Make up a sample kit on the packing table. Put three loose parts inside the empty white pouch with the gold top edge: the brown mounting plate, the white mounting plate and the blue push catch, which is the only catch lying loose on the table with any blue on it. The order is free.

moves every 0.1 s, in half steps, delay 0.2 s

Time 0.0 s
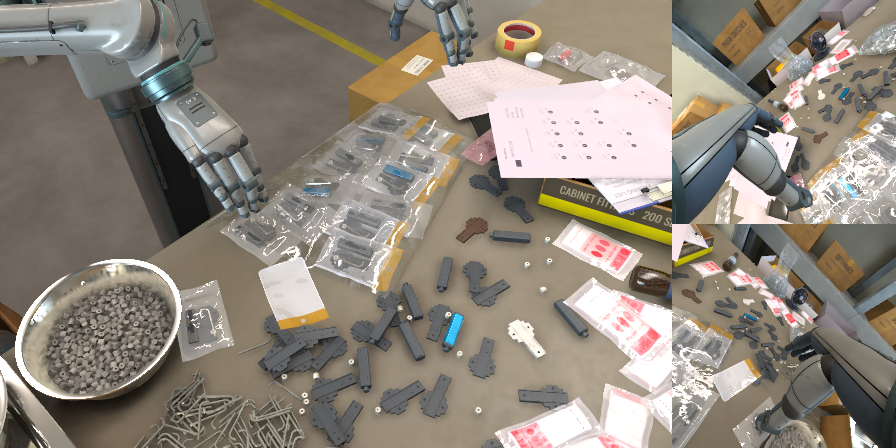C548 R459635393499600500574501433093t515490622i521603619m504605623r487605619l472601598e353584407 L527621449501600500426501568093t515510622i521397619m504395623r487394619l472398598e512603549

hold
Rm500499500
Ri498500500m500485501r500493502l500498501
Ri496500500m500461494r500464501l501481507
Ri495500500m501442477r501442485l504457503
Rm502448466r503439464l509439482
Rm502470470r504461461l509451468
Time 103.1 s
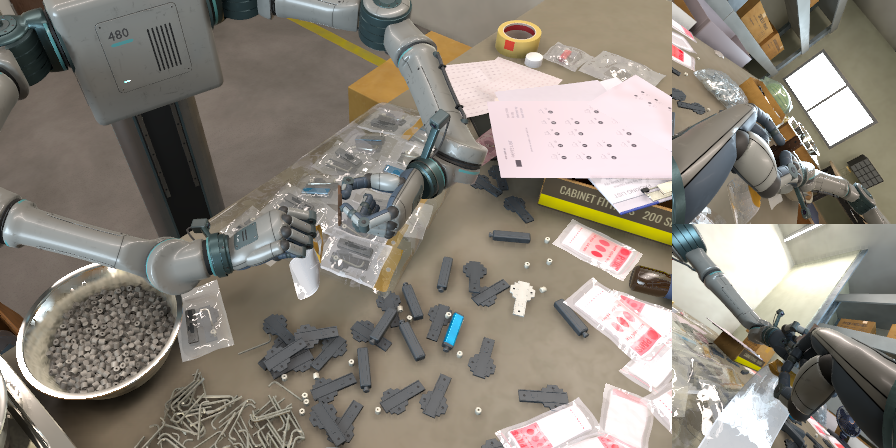C548 R485673398580558517556418512000t517540604i520551602m507532570r492529564l483531556e355640400 L491648394401488497497497600000t518465604i518440605m507467570r492471564l483469557e515641502

L496514500
L499506498
hold
hold
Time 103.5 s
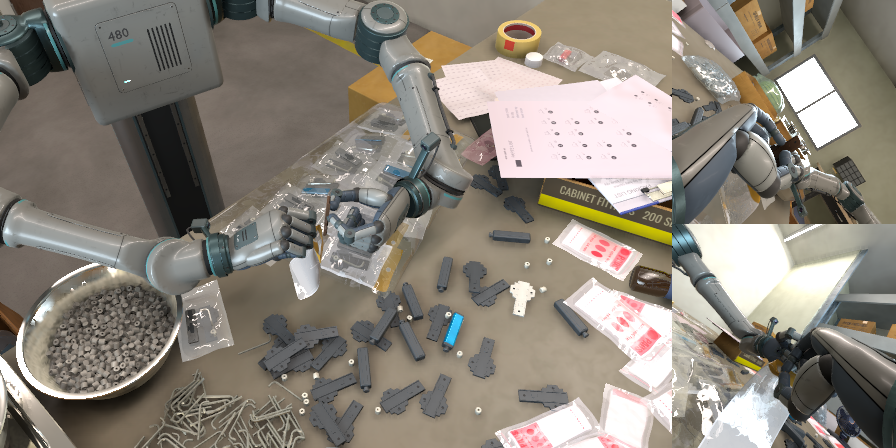C548 R485673398580558517556418512000t517540604i520551602m507532570r492529564l483531556e355640400 L488652395402481499499500600000t518465604i518440605m507467570r492471564l483469557e513645501

hold
L501508502501500511500
L501514502500500524500
L498518501501500526500
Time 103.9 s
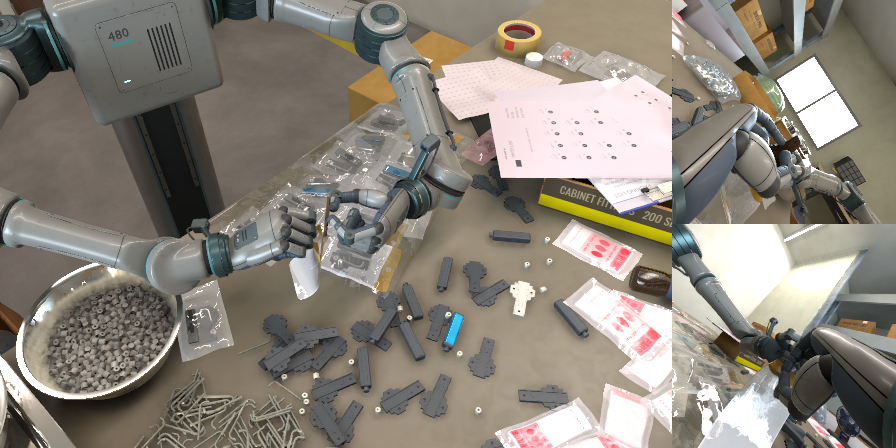C548 R485673398580558517556418512000t517540604i520551602m507532570r492529564l483531556e355640400 L488653394402480499499500600000t518465604i518440605m507467570r492471564l483469557e513645501

L496520502499500522500
L496520502500500515500
L494518501500500509500
L496510500
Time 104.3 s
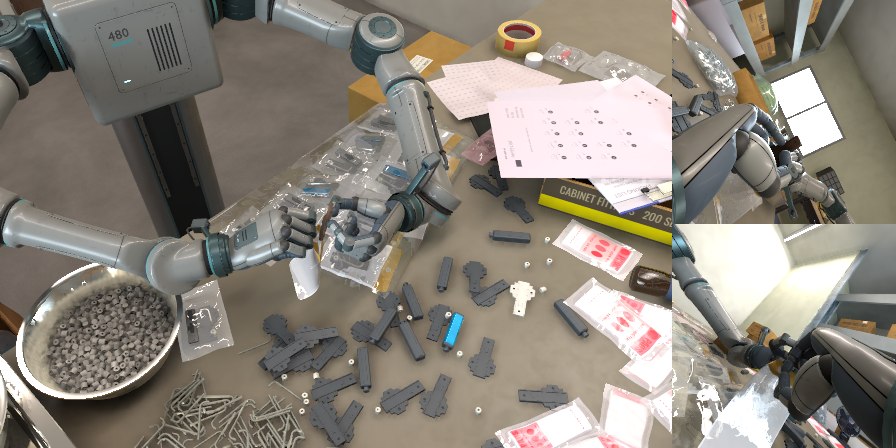C548 R485673397580558517556418512000t517540604i520551602m507532570r492529564l483531556e355640400 L488657395407462499500500600000t518465604i518440605m507467570r492471564l483469557e511652500

hold
hold
hold
hold
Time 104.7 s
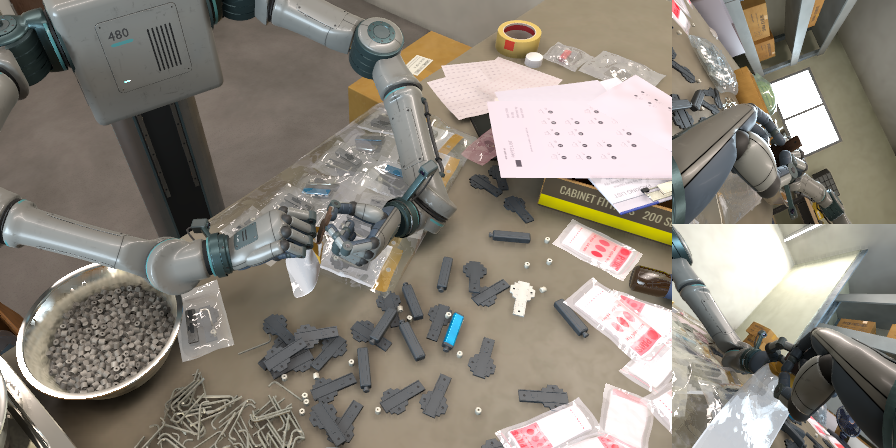C548 R485673397580558517556418512000t517540604i520551602m507532570r492529564l483531556e355640400 L487658395408461500499500600000t518465604i518440605m507467570r492471564l483469557e511653500

hold
hold
hold
hold
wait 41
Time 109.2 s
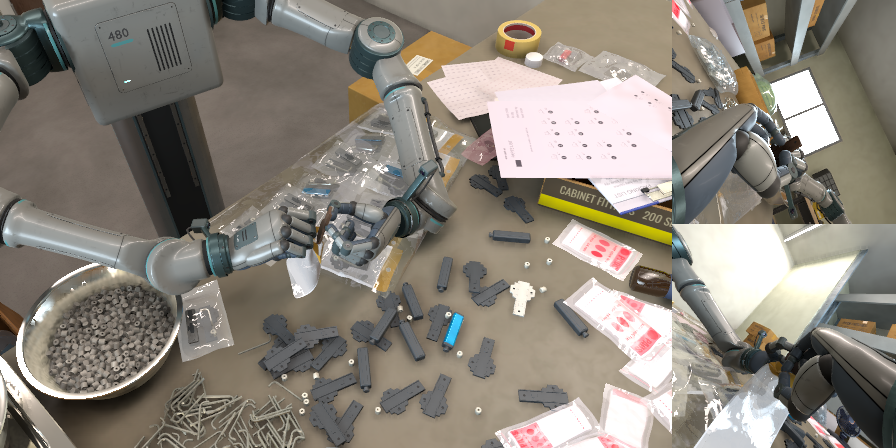C548 R485673398580558517556418512000t517540604i520551602m507532570r492529564l483531556e355640400 L487658395408461500500500600000t518465604i519440605m507467570r492471564l483469557e511653500

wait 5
Lt501489493i502512492
hold
hold
hold
hold
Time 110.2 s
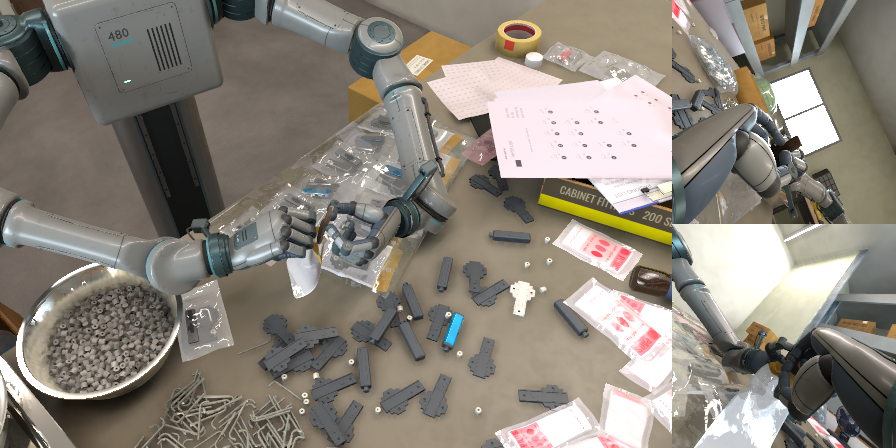C548 R485673398580558517556418512000t517540604i520551602m507532570r492529564l483531556e355640400 L487658395408461500500500600000t518465604i518440605m507467570r492471564l483469557e511653500

hold
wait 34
Lt501489494
hold
hold
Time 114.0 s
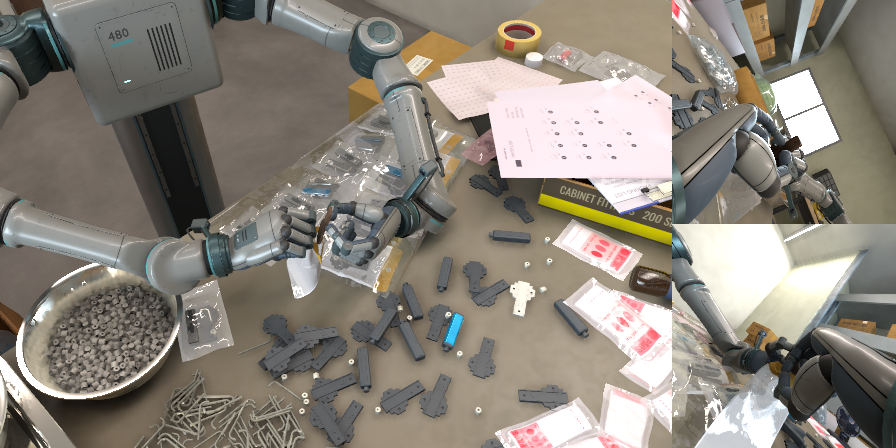C548 R485673398580558517556418512000t517540604i520551602m507532570r492529564l483531556e355640400 L487658395408461500500500600000t518465604i519440605m507467570r492471564l483469557e511653500

hold
hold
hold
hold
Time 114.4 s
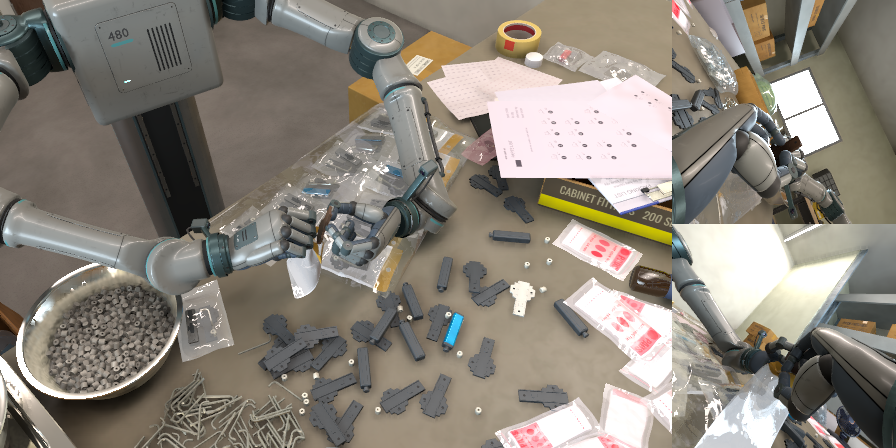C548 R485673398580558517556418512000t517540604i520551602m507532570r492529564l483531556e355640400 L487658395408461500500500600000t518465604i519440605m507467570r492471564l483469557e511653500

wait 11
L501496497
L500492496
L498494495
L496500495
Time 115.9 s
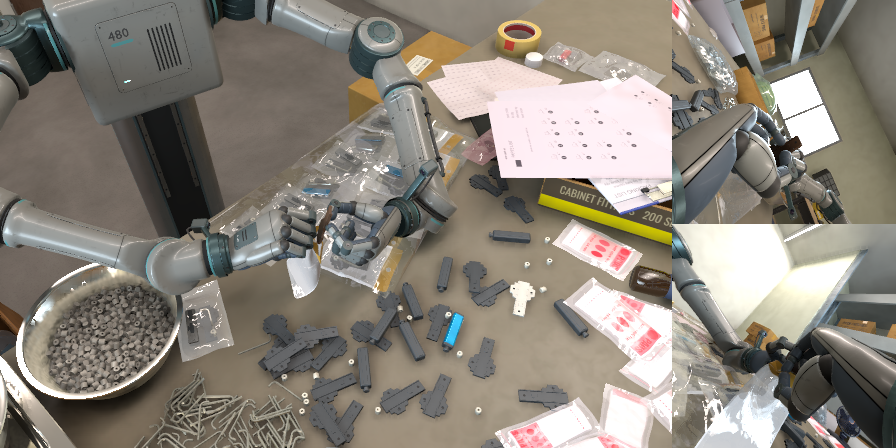C548 R485673398580558517556418512000t517540604i520551602m507532570r492529564l483531556e355640400 L487657395408461500499500600000t518465604i519440605m507467570r492471564l483469557e511653500

L497508497
L499512498
L500512500
L500512500
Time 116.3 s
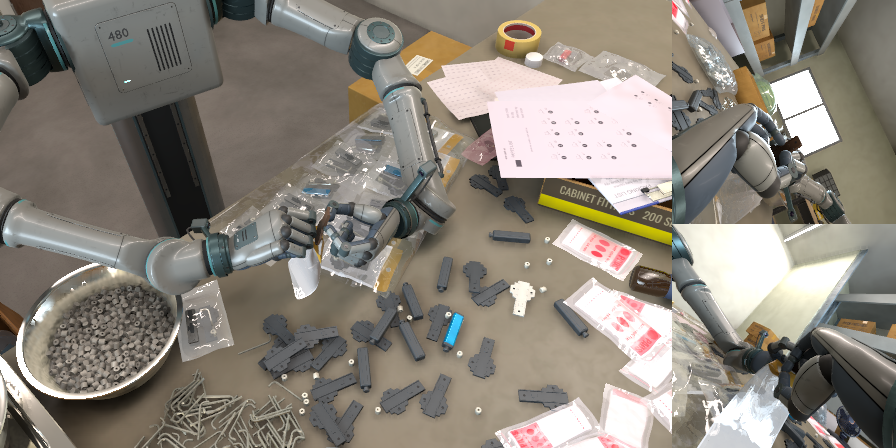C548 R485673398580558517556418512000t517540604i520551602m507532570r492529564l483531556e355640400 L487658394408461500500500600000t518465604i519440605m507467570r492471564l483469557e511653499

L502510499
L504508500
hold
hold
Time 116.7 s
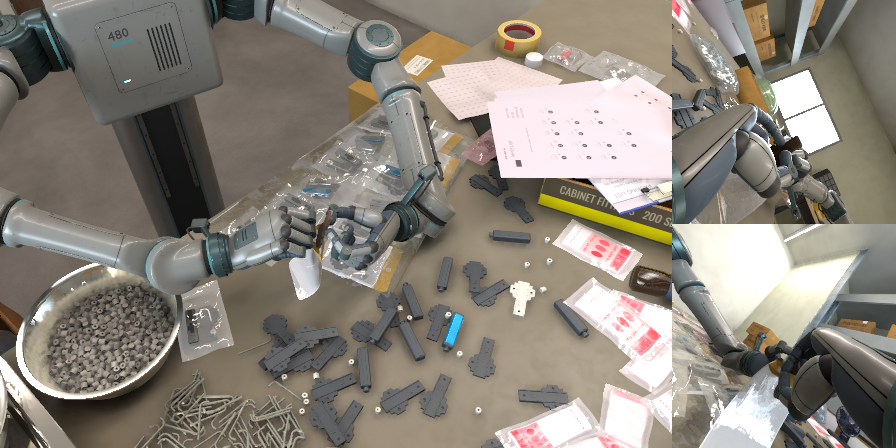C548 R485673398580557517556418512000t517540604i520551602m507532570r492529564l483531556e355640400 L487659394408461500499500600000t518465604i519440605m507467570r492471564l483469557e510654498

hold
hold
hold
L504506498
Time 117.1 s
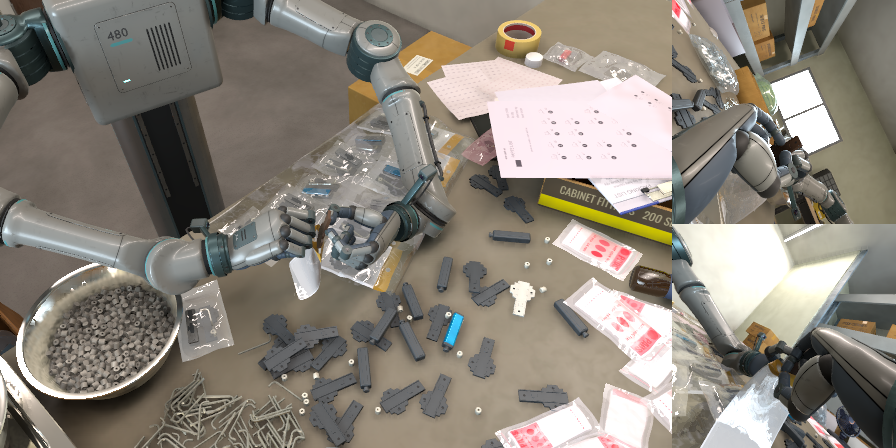C548 R485673398580557517556418512000t517540604i520551602m507532570r492529564l483531556e355640400 L487659394408461500499501600000t518465604i519440605m507467570r492471564l483469557e510654498

hold
hold
hold
hold
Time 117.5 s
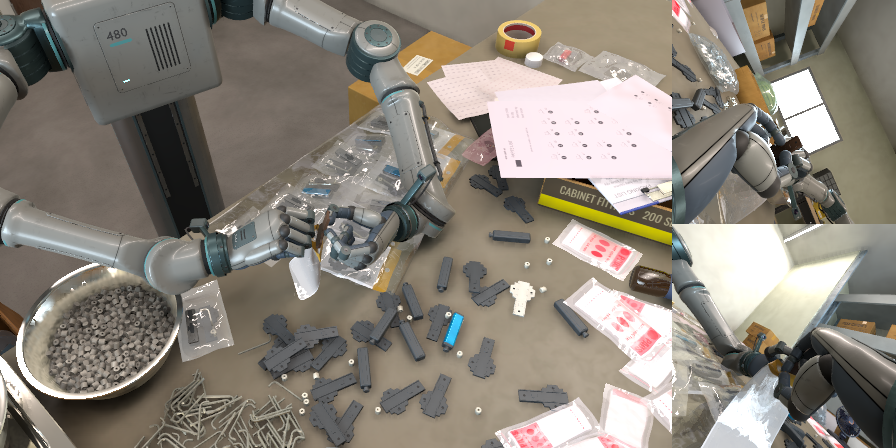C548 R485673398580557517556418512000t517540604i520551602m507532570r492529564l483531556e355640400 L487659394408461500500500600000t518465605i519440605m507467570r492471564l483469557e510654498

hold
hold
hold
hold
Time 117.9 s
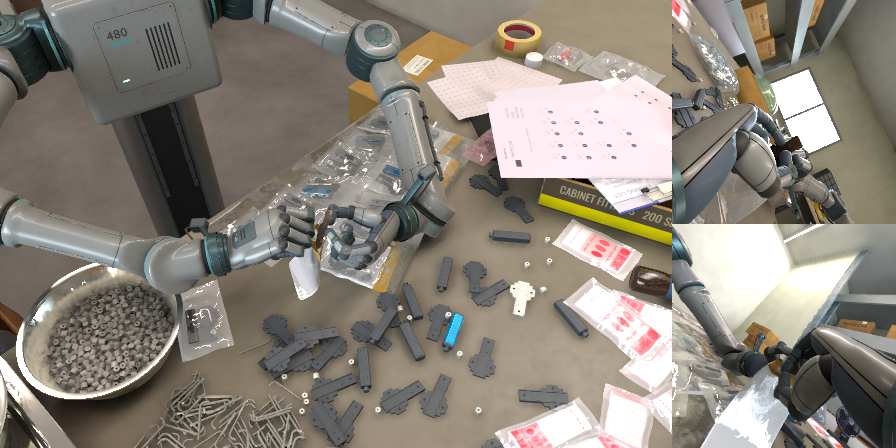C548 R485672398580557517556418512000t517540604i520551602m507532570r492529564l483531556e355640400 L487659394408461500499500600000t518465605i519440605m507467570r492471564l483469557e510654498

hold
hold
hold
hold
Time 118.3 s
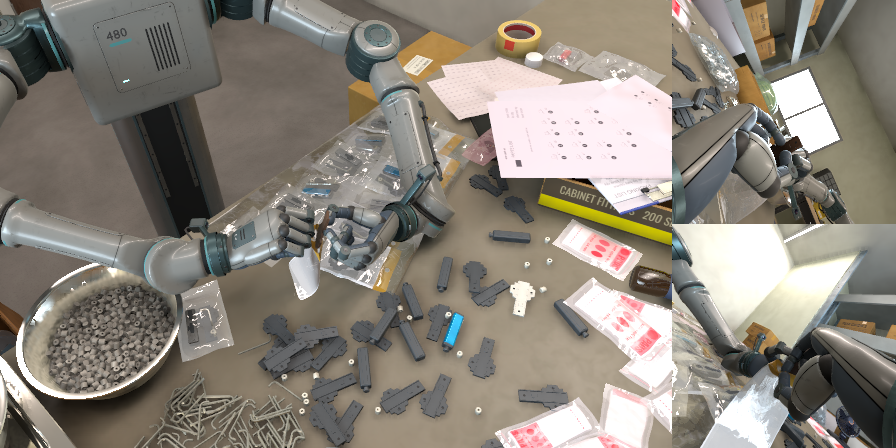C548 R485672398580557517556418512000t517540604i520551602m507532570r492529564l483531556e355640400 L486660394408461500500500600000t518465605i519440605m507467570r492471564l483469557e510654498

hold
hold
hold
hold
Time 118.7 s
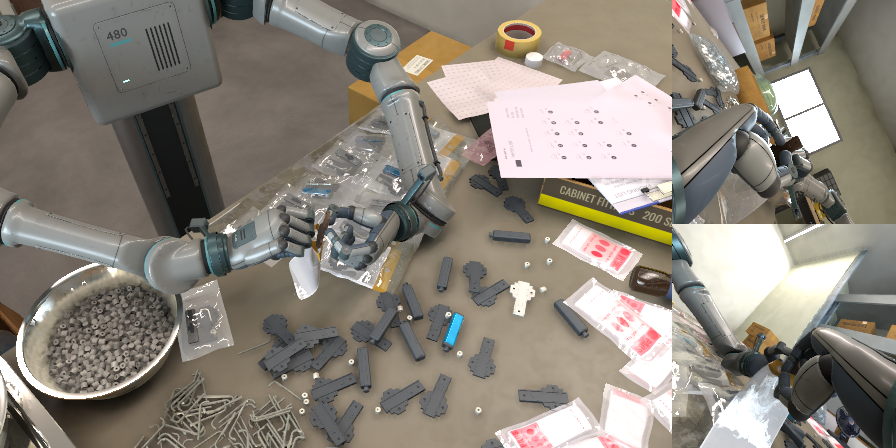C548 R485672398580557517556418512000t517540604i520551602m507532570r492529564l483531556e355640400 L487660394408461500499500600000t518465605i519440605m507467570r492471564l483469557e510654498

hold
hold
hold
hold
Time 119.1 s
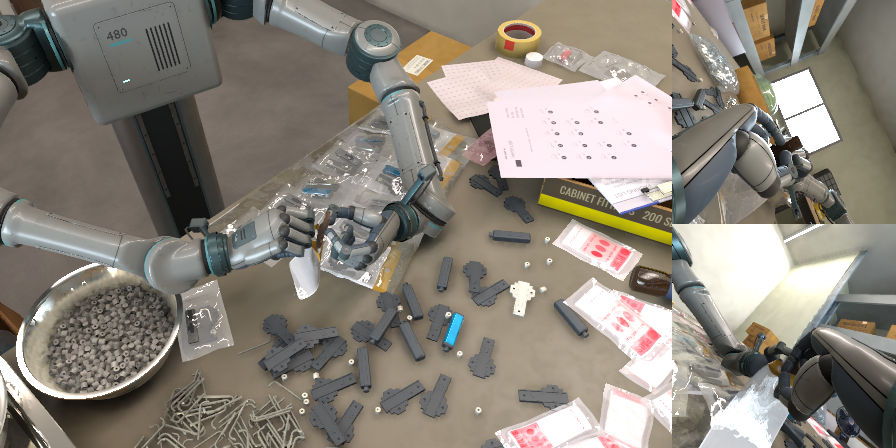C548 R485672398580557517556418512000t517540604i520551602m507532570r492529564l483531556e355640400 L487660394408461500499500600000t518465605i519440605m507467570r492471564l483469557e510654498

hold
hold
hold
hold
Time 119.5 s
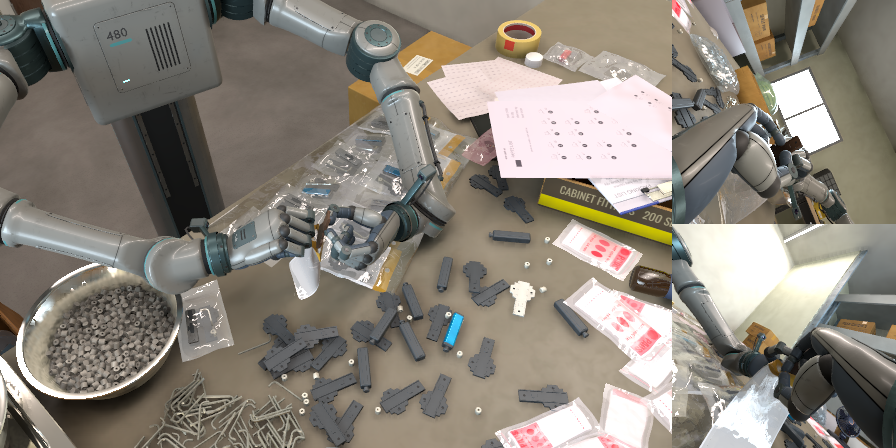C548 R485672398580557517556418512000t517540604i520551602m507532570r492529564l483531556e355640400 L487660394408461500499500600000t518465605i519440605m507467570r492471564l483469557e510654498

Lt502488493i502511494
hold
hold
hold
hold
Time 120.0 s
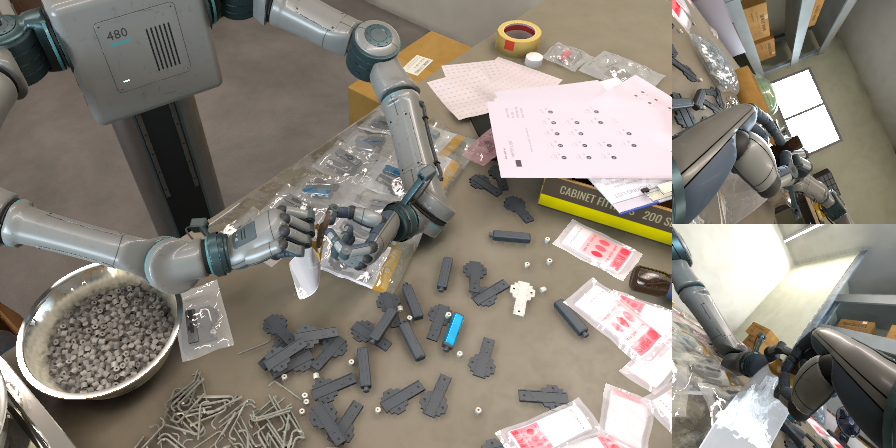C548 R485672398580557517556418512000t517540604i520551602m507532570r492529564l483531556e355640400 L487660394408461500499500600000t518465605i519440605m507467570r492471564l483469557e510654498

hold
hold
hold
hold
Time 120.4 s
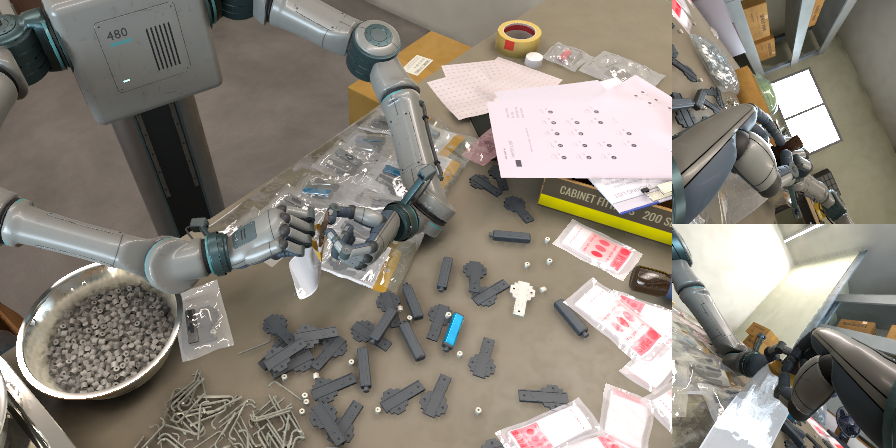C548 R485672398580557517556418512000t517540604i520551602m507532570r492529564l483531556e355640400 L487660395408461500499500600000t519465605i518440605m507467570r492471564l483469557e510654498

hold
hold
hold
hold
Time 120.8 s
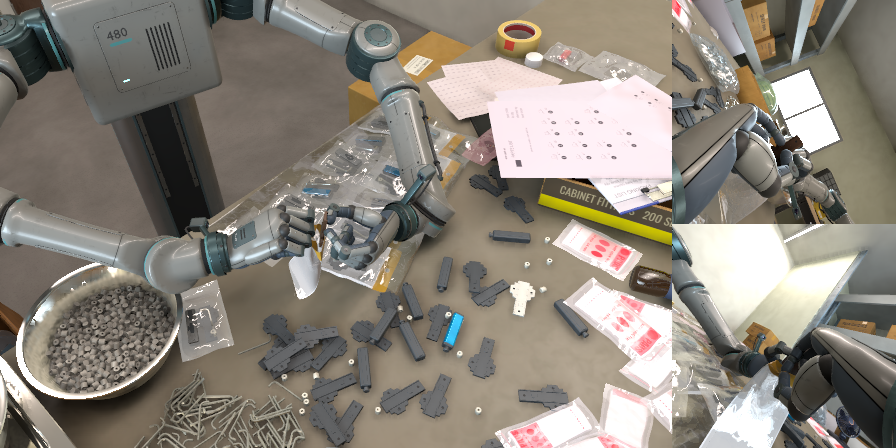C548 R485672398580557517556418512000t517540604i520551602m507532570r492529564l483531556e355640400 L487660395408461500499500600000t519465605i518440605m507467570r492471564l483469557e510654498

hold
hold
hold
hold
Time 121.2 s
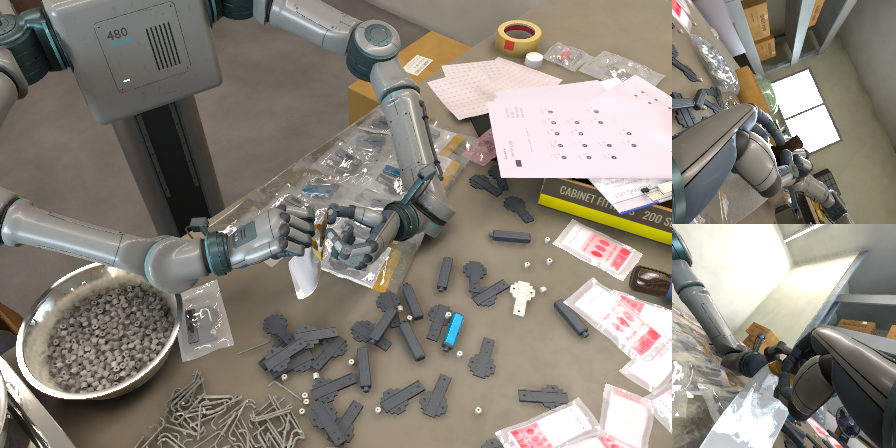C548 R485672398580557517556418512000t517540604i520551602m507532570r492529564l483531556e355640400 L487660395408461500499500600000t519465605i518440605m507467570r492471564l483469557e510654498

hold
hold
hold
hold
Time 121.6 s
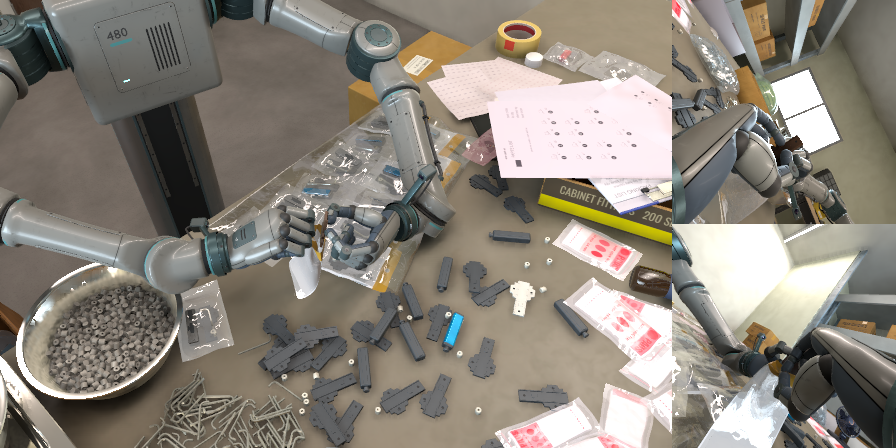C548 R485672398580557517556418512000t517540604i520551602m507532570r492529564l483531556e355640400 L487659395408461500499500600000t519465605i518440605m507467570r492471564l483469557e510654498

hold
hold
Lt499489493i502512493
hold
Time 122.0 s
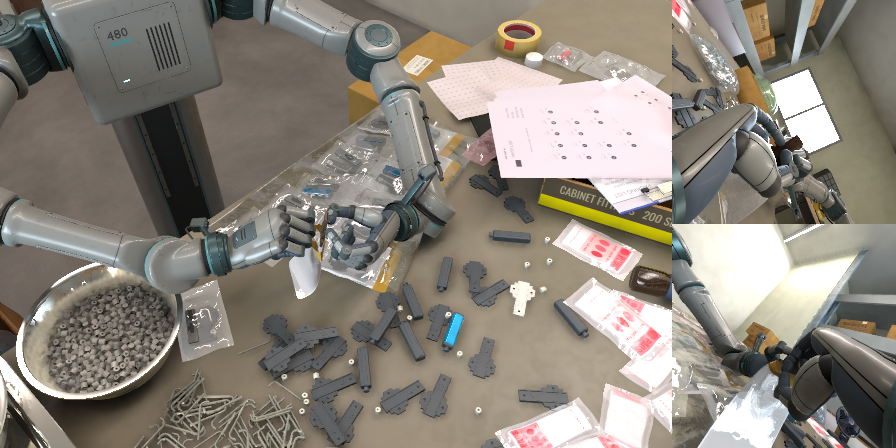C548 R485672398580557517556418512000t517540604i520551602m507532570r492529564l483531556e355640400 L487659395408461500499500600000t519465605i518440605m507467570r492471564l483469557e510654498

hold
L504504498502500499500
L499502498499506489500
L502498499497510479500
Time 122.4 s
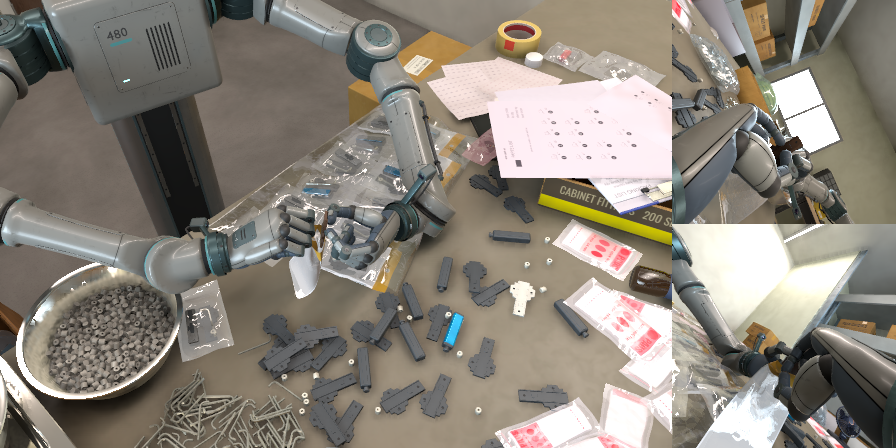C548 R485672398580557517556418512000t517540604i520551602m507532570r492529564l483531556e355640400 L487660395408461499499500600000t518465604i518440605m507467570r492471564l483469557e510654498

L500492500493514479500
L496498502493514481500
L496506502497508484500
L498506501500502485500
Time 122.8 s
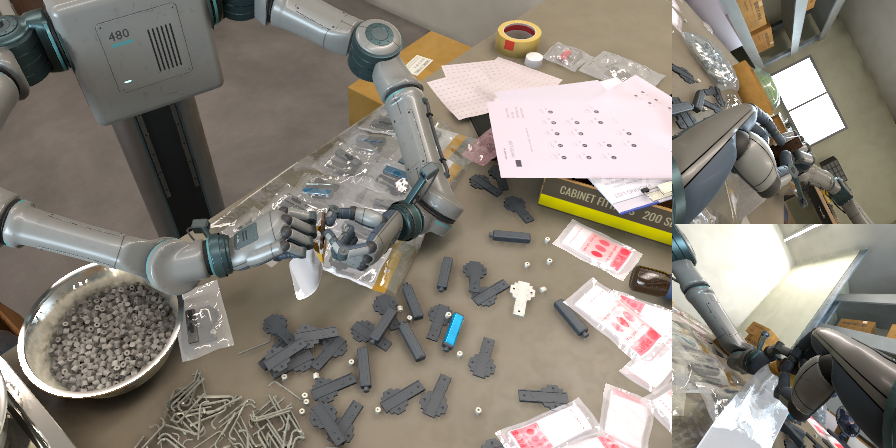C548 R486673397580558517556418512000t517540604i520551602m507532570r492529564l483531556e355639400 L486661395404472506506501600000t518465604i518440605m507467570r492471564l483469557e510652495

L500506500499500489500
hold
L500500500
hold
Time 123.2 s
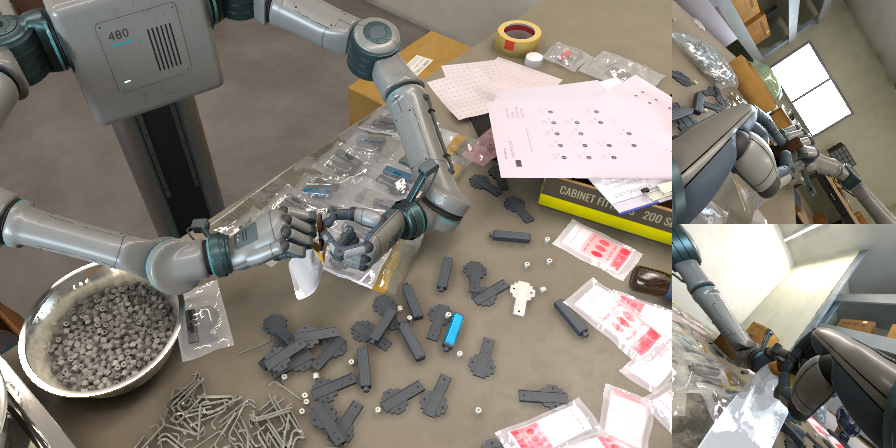C548 R485673397580558517556418512000t517540604i520551602m507532570r492529564l483531556e355639400 L485662395402482510510502599000t518465604i518440605m507467570r492471564l483469557e510650494

hold
hold
hold
hold
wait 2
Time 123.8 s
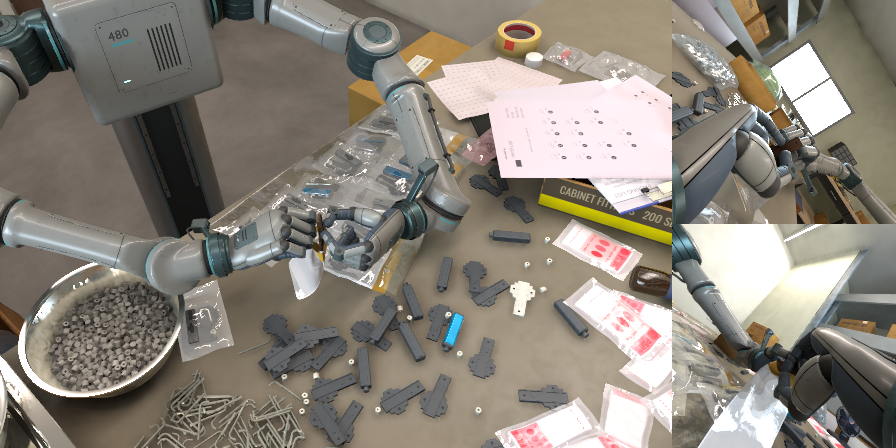C548 R485673397580558517556418512000t517540604i520551602m507532570r492529564l483531556e355639400 L485662395402483510510502599000t518465604i518440605m507467570r492471564l483469557e510650494

hold
hold
hold
hold
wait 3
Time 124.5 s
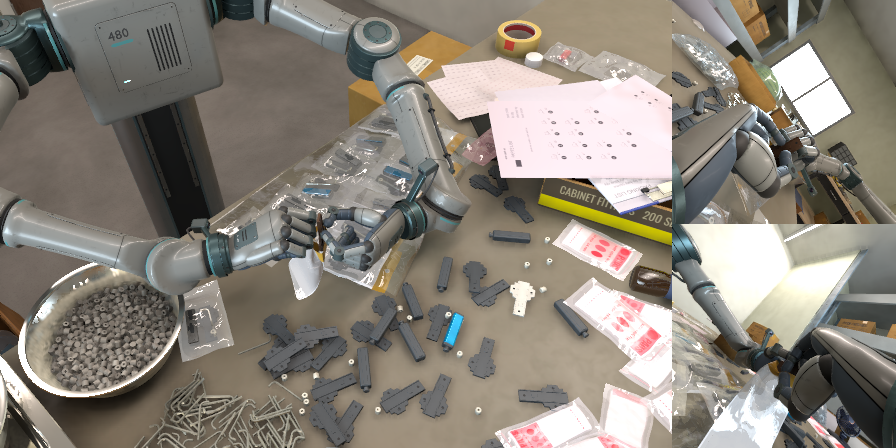C548 R485673397580558517556418512000t517540604i520551602m507532570r492529564l483531556e355639400 L485662395402483510510502599000t518465604i519440605m507467570r492471564l483469557e510650494

hold
hold
hold
hold
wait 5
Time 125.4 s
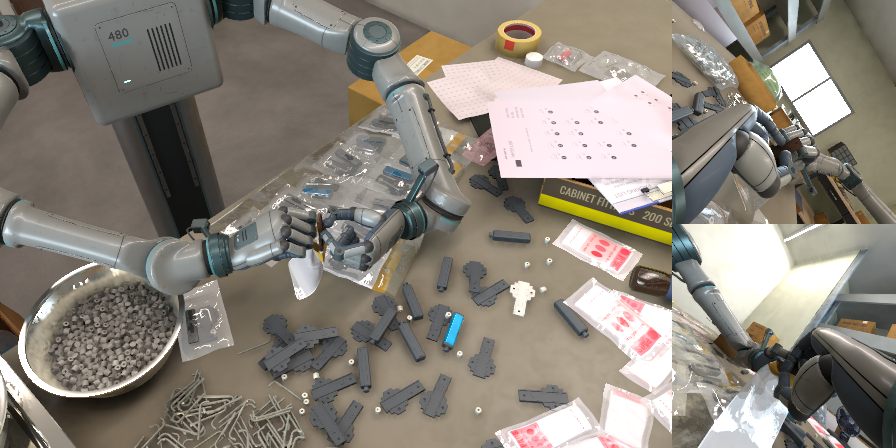C548 R485673397580558517556418512000t517540604i520551602m507532570r492529564l483531556e355640400 L485662395402483510510502599000t518465604i519440605m507467570r492471564l483469557e510650494

hold
hold
hold
hold
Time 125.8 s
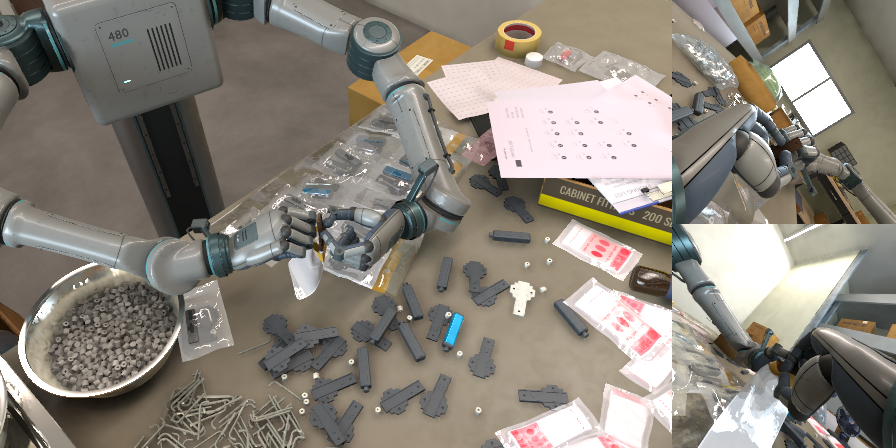C548 R485673397580558517556418512000t517540604i520551602m507532570r492529564l483531556e355640400 L485662395402483510510502599000t518465604i519440605m507467570r492471564l483469557e510650494

hold
hold
hold
hold
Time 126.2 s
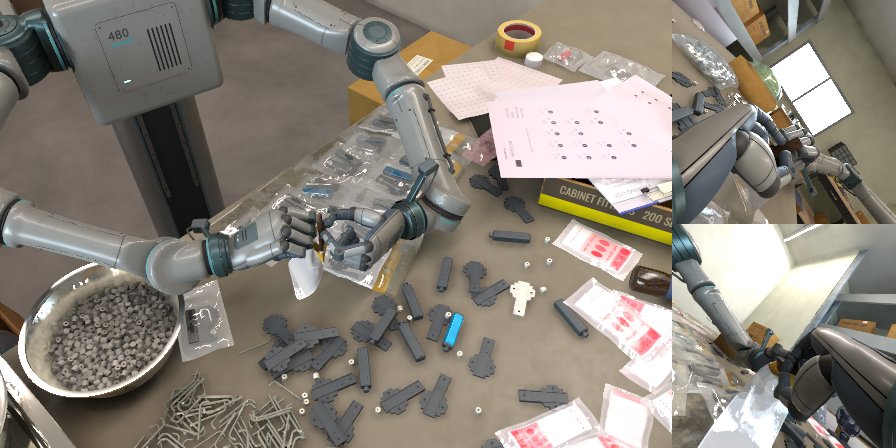C548 R485673397580558517556418512000t517540604i520551602m507532570r492529564l483531556e355640400 L485662395402483510510502599000t518465604i519440605m507467570r492471564l483469557e510650494

hold
hold
hold
hold
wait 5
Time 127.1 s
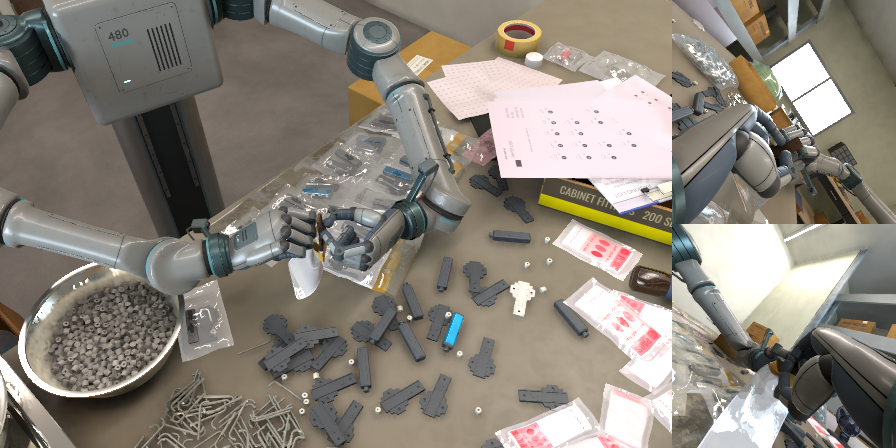C548 R485673397580558517556418512000t517540604i520551602m507532570r492529564l483531556e355640400 L485662395402483510510502599000t518465604i519440605m507467570r492471564l483469557e510650494

hold
hold
hold
hold
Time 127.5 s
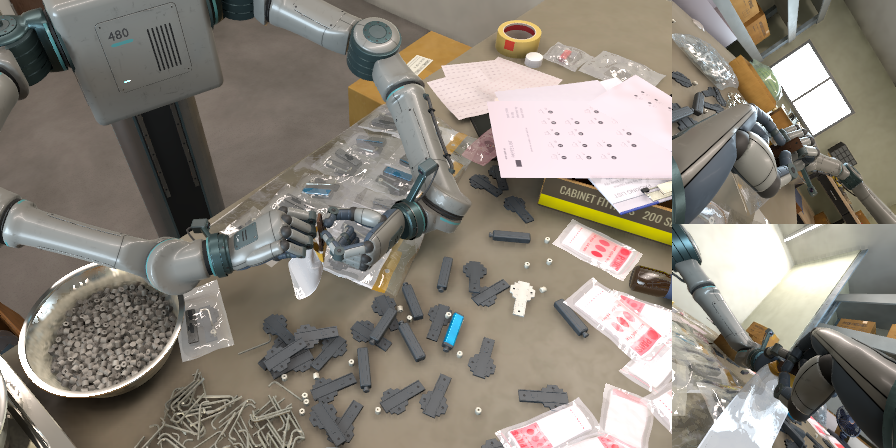C548 R485673397580558517556418512000t517540604i520551602m507532570r492529564l483531556e355640400 L485662395402483510510502599000t518465604i519440605m507467570r492471564l483469557e510650494

hold
hold
hold
hold
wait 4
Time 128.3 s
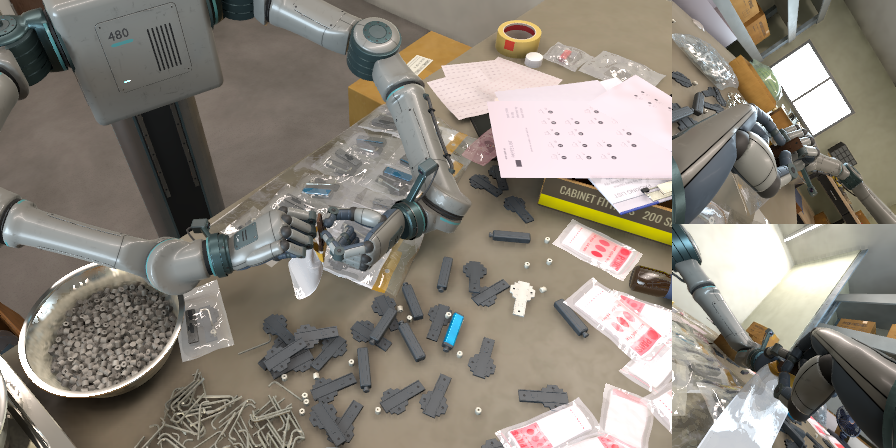C548 R485673397580558517556418512000t517540604i520551602m507532570r492529564l483531556e355640400 L485662395402483510510502599000t518465604i519440605m507467570r492471564l483469557e510650494

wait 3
L503504501500498496500
L504508500500496491500
L506508499500496491500
L504510500500496491500
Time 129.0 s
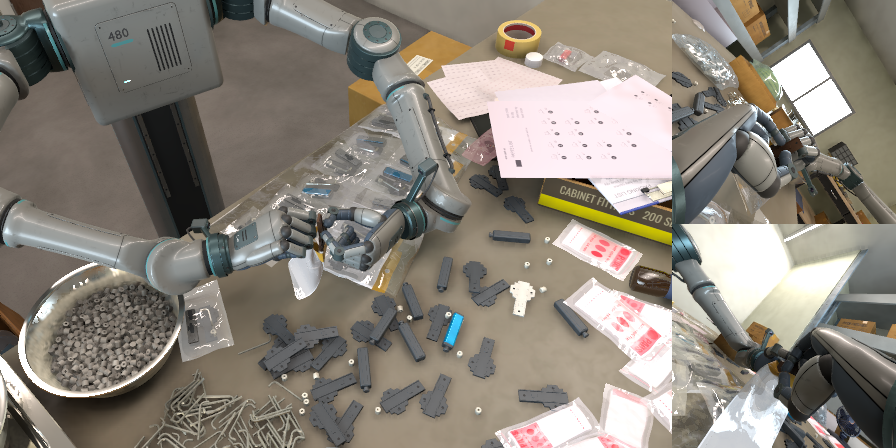C548 R485673397580558517556418512000t517540604i520551602m507532570r492529564l483531556e355640400 L486663396402485509509502600000t518465604i519440605m507467570r492471564l483469557e510649495

L504510500501496493500
L503508501502498495500
hold
hold
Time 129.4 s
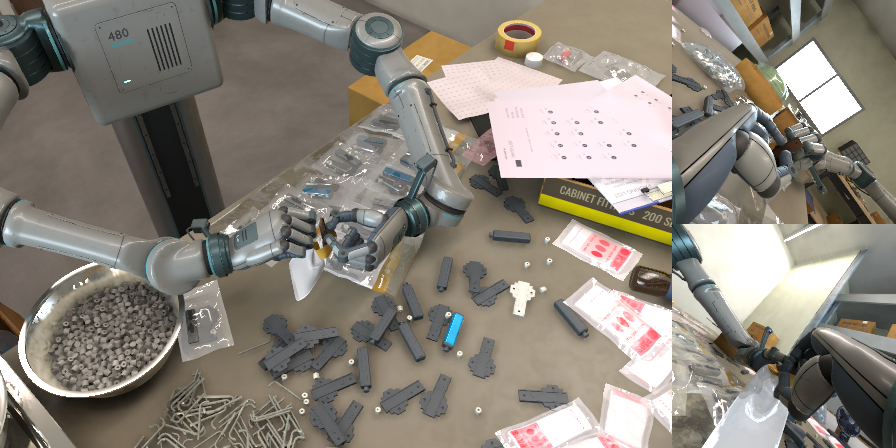C548 R485673397580558517556418512000t517540604i520551602m507532570r492529564l483531556e355640400 L487665395401490506506501600000t518465604i519440605m507467570r492471564l483469557e511648496

hold
hold
hold
hold
hold
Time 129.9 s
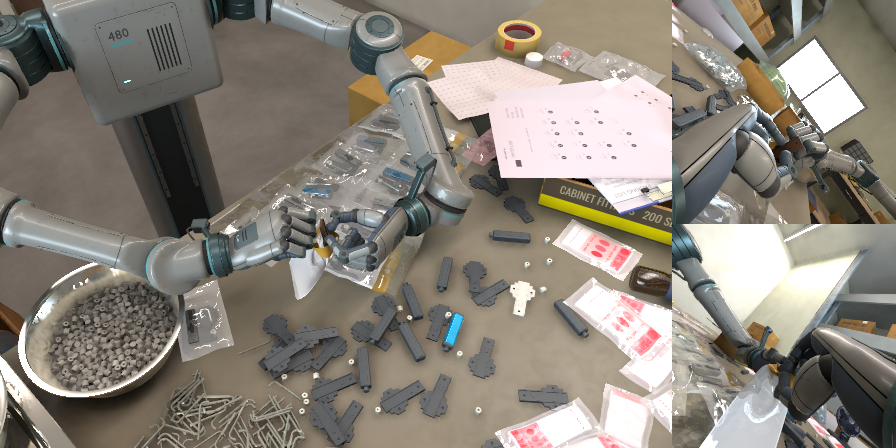C548 R485673397580558517556418512000t517540604i520551602m507532570r492529564l483531556e355640400 L487665396401491506506500600000t518465604i519440605m507467570r492471564l483469557e511648496

hold
L501502497
hold
Lt501490494i502510494r500500499l501500500
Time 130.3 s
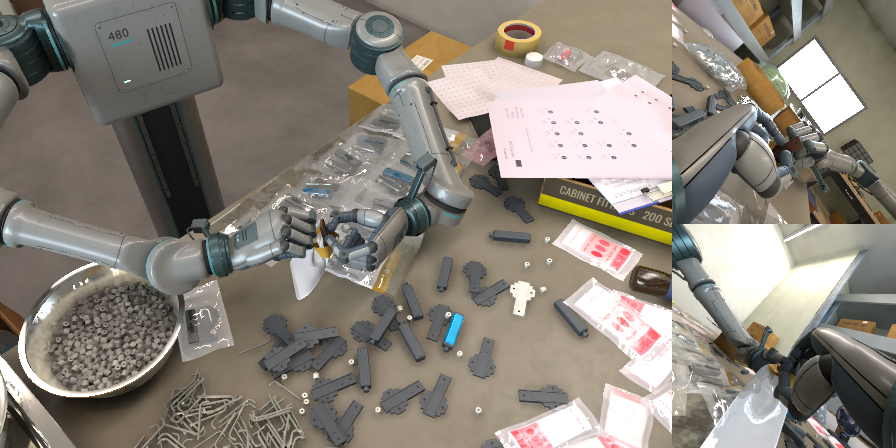C548 R485673397580558517556418512000t517540604i520551602m507532570r492529564l483531556e355640400 L487665396401491506506500600000t518465604i519440605m507467570r492471564l483469557e511648496

L500500500t501496498i501504498l501500500
Lt500501500i500499500r499500500l500500501
Lt500503500i500497500r499500500l500500501
Lt499505500i499495501l501500500
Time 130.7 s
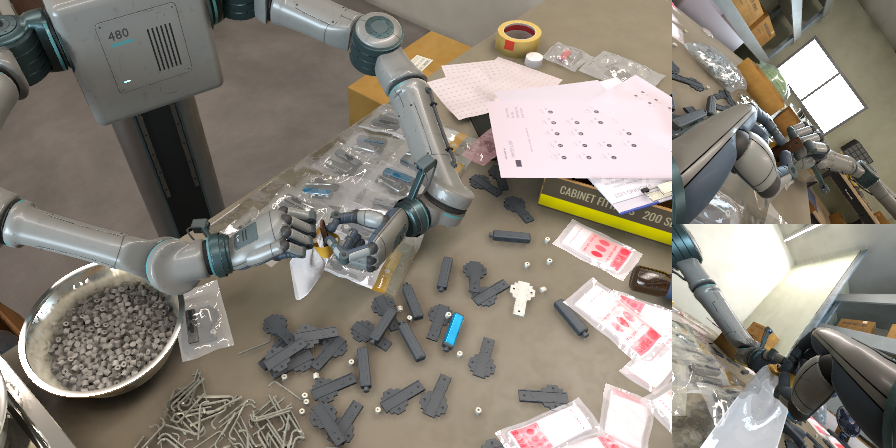C548 R485673397580558517556418512000t517540604i520551602m507532570r492529564l483531556e355640400 L487666395401491506506500600000t518465604i519440605m507467570r492471564l483469557e511648496

Lt500505501i499495501m500499506r500500503l501500504
Lt500503500i499497500m500498509r500499506l500500504
Lm500498509l500499509
Lt500500499m500499506l500500506
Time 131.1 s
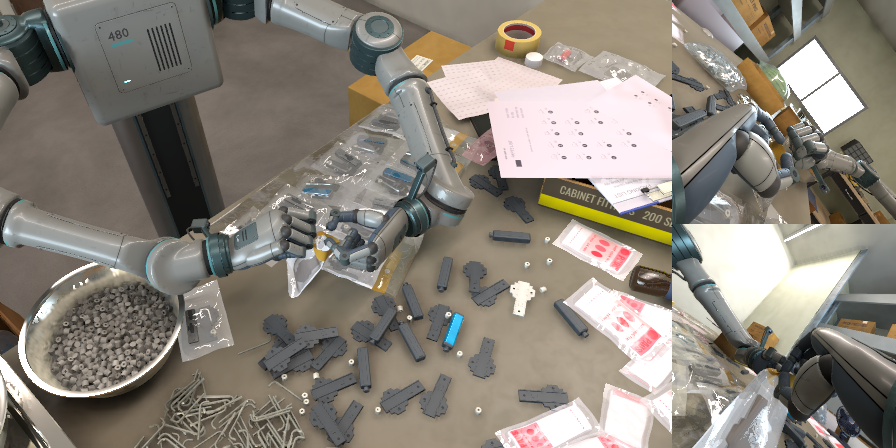C548 R485673397580558517556418512000t517540604i520551602m507532570r492529564l483531556e355640400 L487666395401491506506500600003t517469605i518436606m507467571r492471565l482469558e511648496

Lm499498505r500499503l500499503
Lm499499503r500499503l501500504
Lm500499503r500499503l501499504
Lm500499503r499499503l501499504
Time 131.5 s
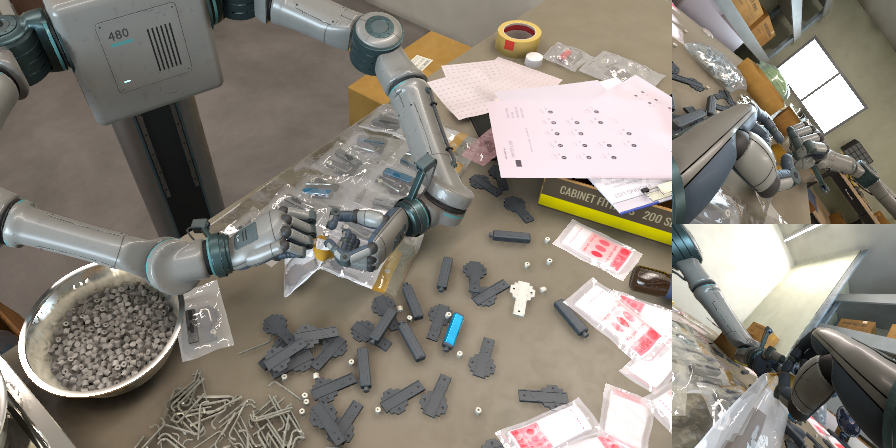C548 R485673397580558517556418512000t517540604i520551602m507532570r492529564l483531556e355640400 L487666395401491506506500600006t518470604i518434605m507465581r492470572l482469565e511648496

L504498500r499499503
L509494500m500499502l500499502
L513484500m500500502l500499502
L519476498r500500501
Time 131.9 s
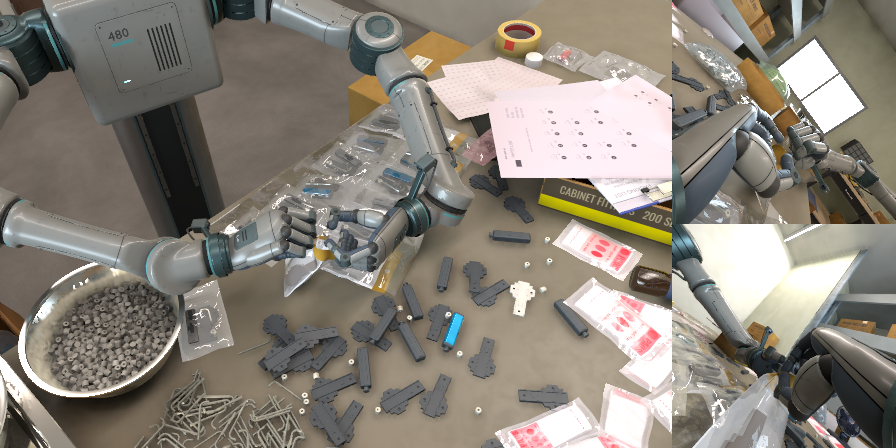C548 R485673398580558517556418512000t517540604i520551602m507532570r492529564l483531556e355640400 L487665396401491506506500600006t518470604i518434605m506464584r491468576l482469569e511648496

L523472498
L526470499
L518480501
L506492499
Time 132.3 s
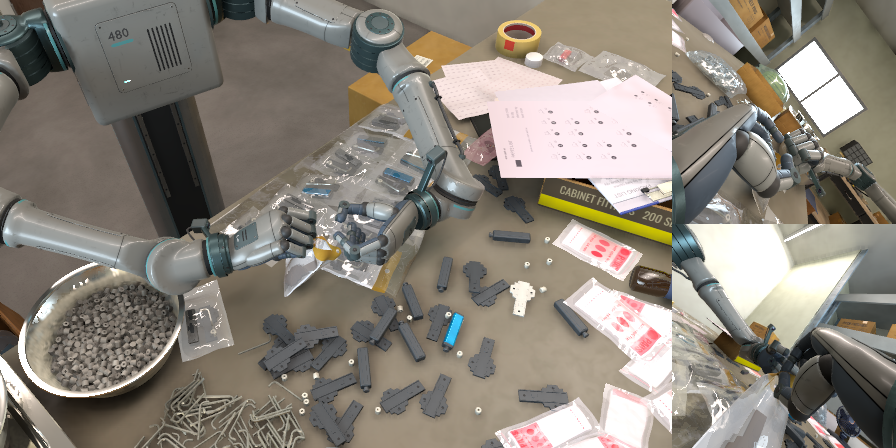C548 R485673397580558517556418512000t517540604i520551602m507532570r492529564l483531556e355640400 L491661395401491506506500600006t518470604i518434605m506464586r491468578l481468570e511646495

hold
hold
hold
hold
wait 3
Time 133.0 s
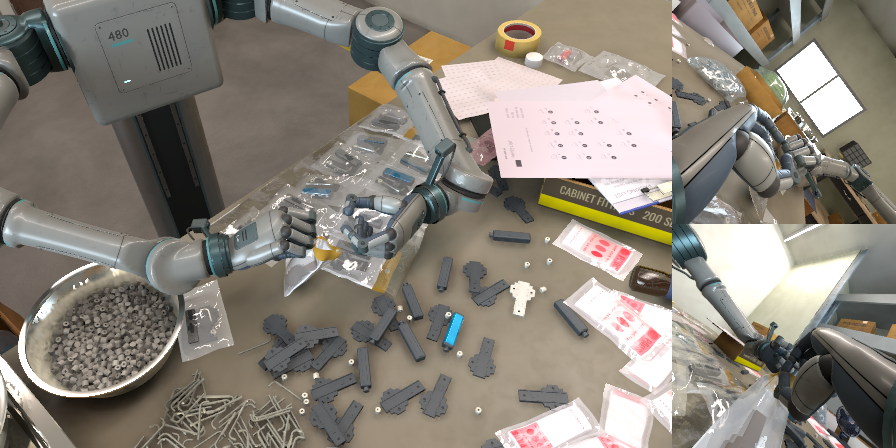C548 R485673397580558517556418512000t517540604i520551602m507532570r492529564l483531556e355640400 L493658395401491506506500600006t518470604i518434605m506464586r491468578l481468570e511645495

hold
hold
hold
hold
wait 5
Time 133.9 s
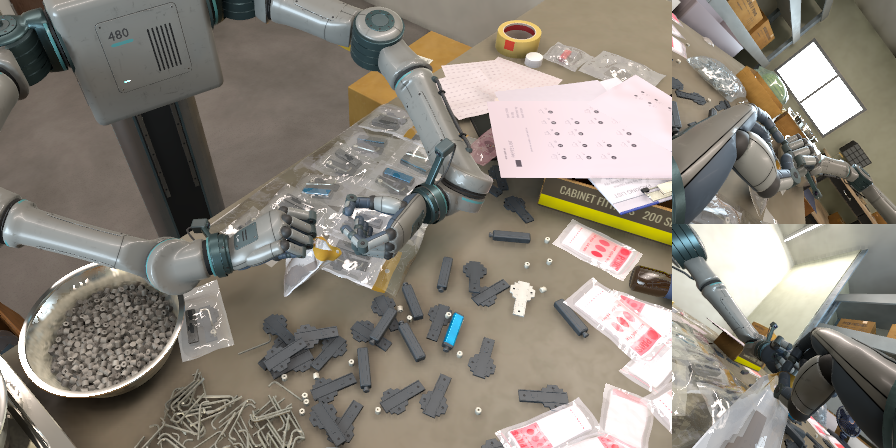C548 R485673397580558517556418512000t517540604i520551602m507532570r492529564l483531556e355640400 L493658395401491506506500600006t518470604i518434605m506464586r491468578l481468570e511645495

hold
L504498500t500501500i500499500
L509494500
L515490500
L522484499501498497500
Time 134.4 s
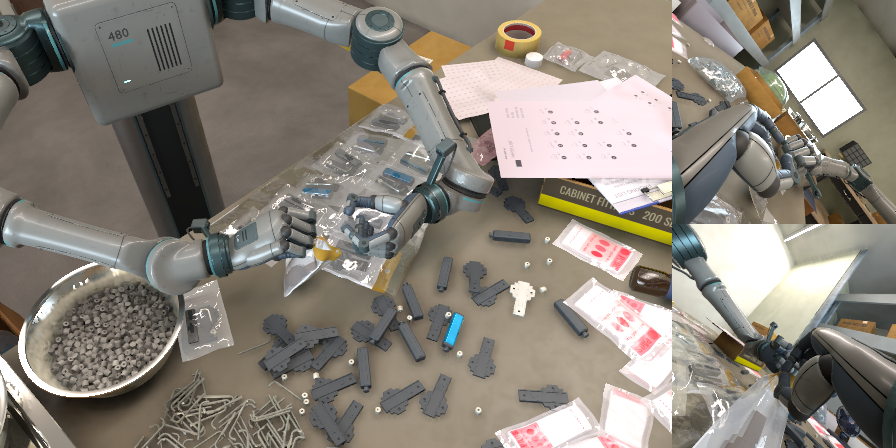C548 R485673397580558517556418512000t517540604i520551602m507532570r492529564l483531556e355640400 L494658396401491506506500600007t518471604i518434605m506464586r491468578l481468570e511645495

L530478499505494491500
L540476501509490487500
L549480502514486483500e512474521
L557486500516482477500
